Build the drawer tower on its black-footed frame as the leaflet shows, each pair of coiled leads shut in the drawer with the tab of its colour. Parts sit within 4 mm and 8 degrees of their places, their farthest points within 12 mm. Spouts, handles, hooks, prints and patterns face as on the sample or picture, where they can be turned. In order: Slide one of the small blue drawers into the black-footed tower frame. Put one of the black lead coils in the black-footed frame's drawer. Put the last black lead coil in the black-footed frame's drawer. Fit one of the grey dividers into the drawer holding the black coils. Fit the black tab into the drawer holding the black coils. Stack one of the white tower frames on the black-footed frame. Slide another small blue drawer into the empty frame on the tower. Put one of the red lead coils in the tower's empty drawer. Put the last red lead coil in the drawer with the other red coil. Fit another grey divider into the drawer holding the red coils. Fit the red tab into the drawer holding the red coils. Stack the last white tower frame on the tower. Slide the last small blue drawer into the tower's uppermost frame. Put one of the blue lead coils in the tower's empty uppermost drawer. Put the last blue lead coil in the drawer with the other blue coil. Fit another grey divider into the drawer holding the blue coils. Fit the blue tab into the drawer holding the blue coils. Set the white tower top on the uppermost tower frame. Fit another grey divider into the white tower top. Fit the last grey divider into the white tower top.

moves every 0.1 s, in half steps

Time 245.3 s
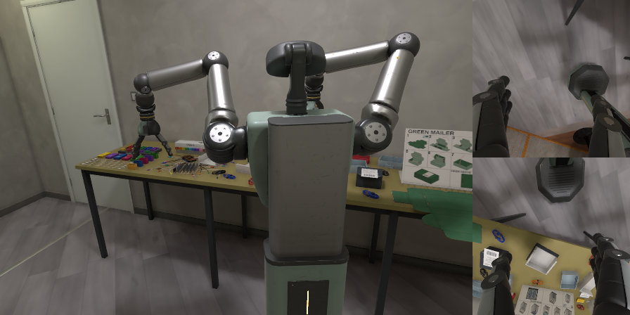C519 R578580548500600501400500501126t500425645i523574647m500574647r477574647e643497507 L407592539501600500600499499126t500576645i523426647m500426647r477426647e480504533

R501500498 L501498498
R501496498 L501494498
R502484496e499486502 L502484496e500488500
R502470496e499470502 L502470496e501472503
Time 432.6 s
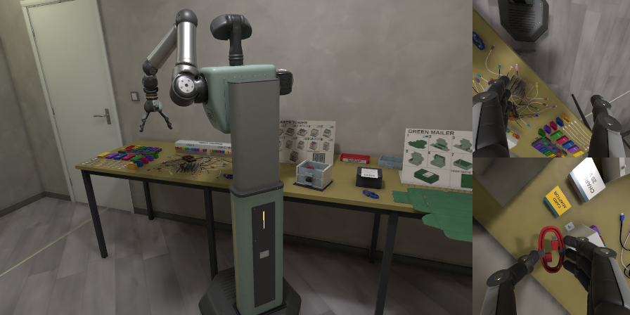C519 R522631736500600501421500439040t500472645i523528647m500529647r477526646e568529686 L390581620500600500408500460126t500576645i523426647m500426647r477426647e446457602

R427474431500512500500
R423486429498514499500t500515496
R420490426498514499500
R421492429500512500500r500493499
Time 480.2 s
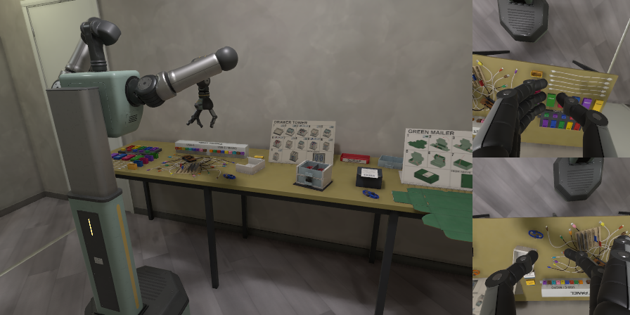C519 R456582631500600500405500532042t500469645i523599632m500529647r477601631e489499567 L299582682500600500405500531015t500517644i523485646m500484646r477485646e329456633

hold
hold
hold
hold
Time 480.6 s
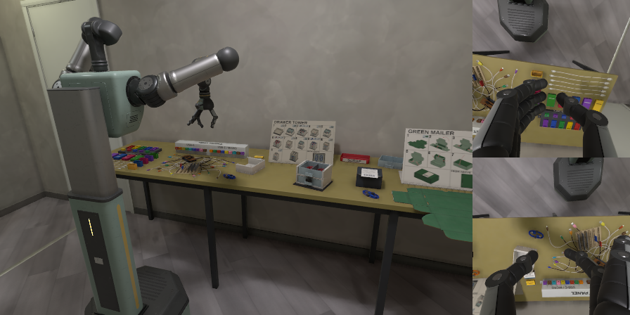C519 R457582631500600500405500532042t500469645i523599632m500529647r477601631e489500567 L300582682500600500405499531015t500517644i523485646m500484646r477485646e329456633

hold
R484508507500506500500
R475522518501514498500
R465540533503524499500
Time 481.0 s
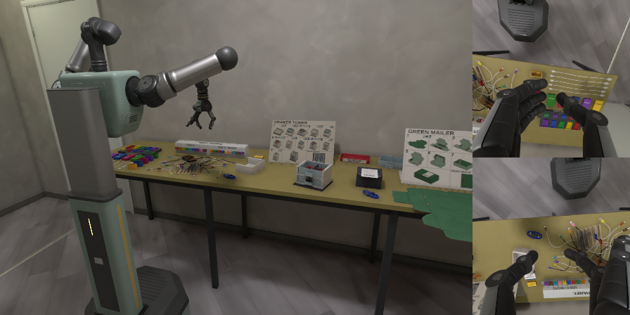C519 R453586634500600500408500538042t500469645i523599632m500529647r477601631e489499571 L300582682500600500405500531015t500517644i523485646m500484646r477485646e329456633

R454554544503532499500
R445562549503536499500
R443560550504536500500
R441562549505538498500e472514590
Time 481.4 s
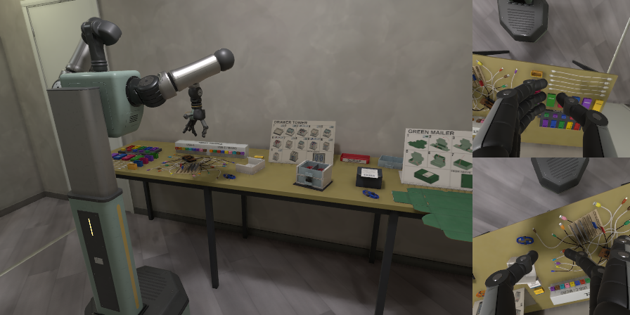C519 R442599645501600502421500562042t500469645i523599632m500529647r477601631e485500588 L300582683500600500405500531015t500517644i523485646m500484646r477485646e329456633

R443562548505538498500e465514590
R443562548505536498500e462522588
R445562549505536498500e459530585
R445562551503538499500
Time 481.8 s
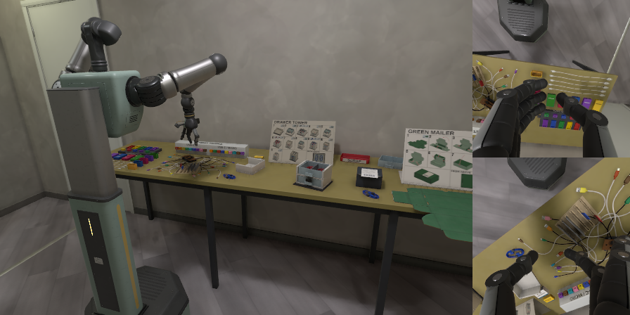C519 R431613656504600504441499581042t500469645i523599632m500529647r477601631e476505608 L300582682500600500405500531015t500517644i523485646m500484646r477485646e329456633

R445562551503538499500
R445564549503536497500
R446560547505536498500
R445560549505536498500
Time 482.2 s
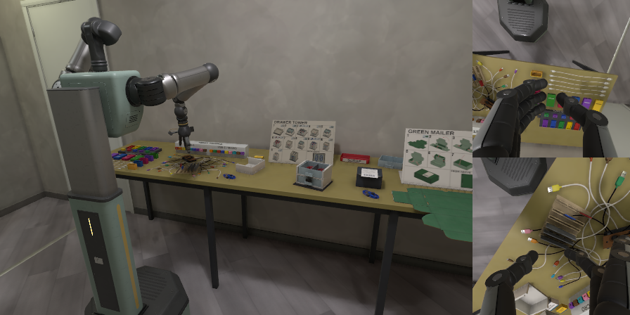C519 R419627668507600504466498594042t500469645i523599632m500529647r477601631e465515624 L300582682500600500405500531015t500517644i523485646m500484646r477485646e329456633

R445562549503536497500e429552562
R445562551502536496500e422552559
R445564551502538496500e422558552
R447562550503536497500e428572538
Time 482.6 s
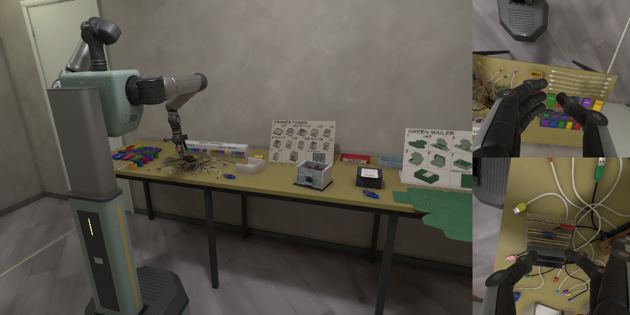C519 R407641679510599502494498600042t500469645i523599632m500529647r477601631e448527637 L299582682500600500405500531015t500517644i523485646m500484646r477485646e329456633

R451556545503532497500e435580527
R462542534503526497500
R475530520503518497500
R487514510503508499500
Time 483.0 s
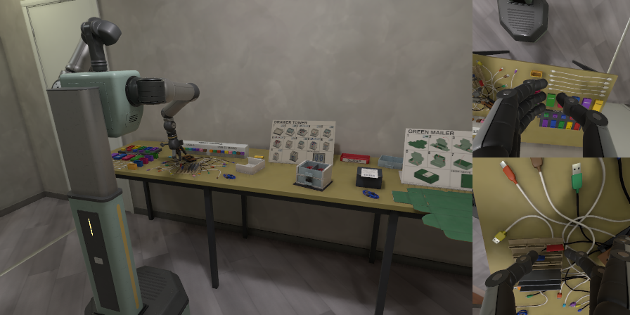C519 R400650686513599502511497599042t500469645i523599632m500529647r477601631e436540642 L299582682500600500405500531015t500517644i523485646m500484646r477485646e329456633

hold
R501498498500500500500
hold
hold
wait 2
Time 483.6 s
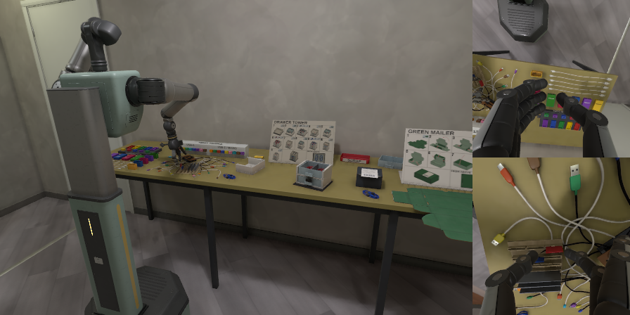C519 R400650687513599501511497599042t500469645i523599632m500529647r477601631e435540642 L299582682500600500405500531015t500517644i523485646m500484646r477485646e329456633

hold
R504498500
hold
hold
hold
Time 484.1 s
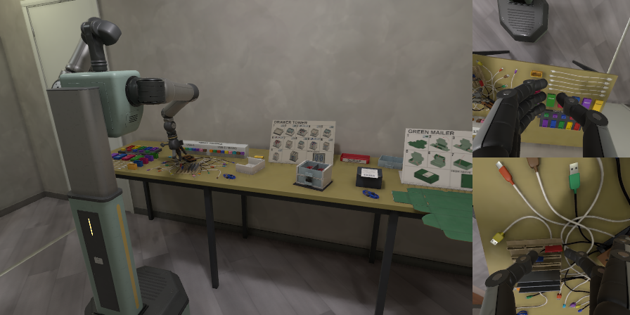C519 R400650687513599501511497599042t500469645i523599632m500529647r477601631e435540642 L299582682500600500405500531015t500517644i523485646m500484646r477485646e329456633

R506500500502500512500
R513502505503500523500
R519502506504500528500
R517502505503500525500
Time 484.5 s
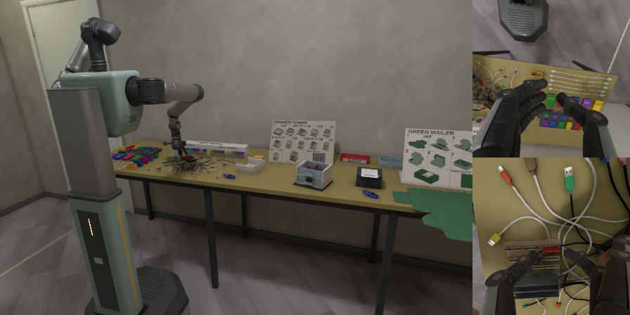C519 R402651688499600503512497599042t500469645i523599632m500529647r477601631e445541638 L299582682500600500405500531015t500517644i523485646m500484646r477485646e329456633

R510500502502500516500
hold
hold
R498498499
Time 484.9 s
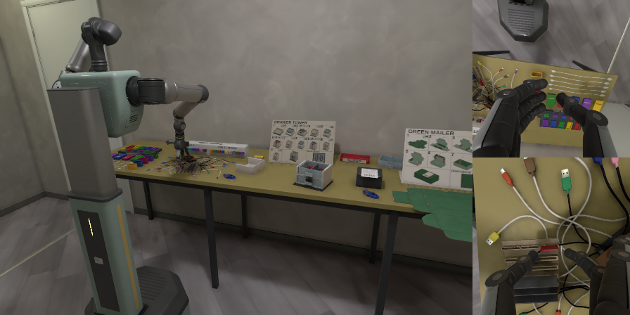C519 R403651689492600504512497599042t500469645i523599632m500529647r477601631e449542636 L300582682500600500405500531015t500517644i523485646m500484646r477485646e329456633

hold
hold
hold
R497504497498500484500
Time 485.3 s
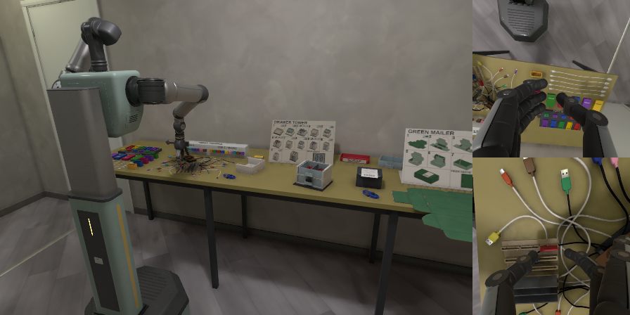C519 R403651689492600504512497599042t500469645i523599632m500529647r477601631e449542636 L300582682500600500405500531015t500517644i523485646m500484646r477485646e329456633

R493510495497500471500
R492512494496500472500
R495514496499502482500
R500516496499500491500
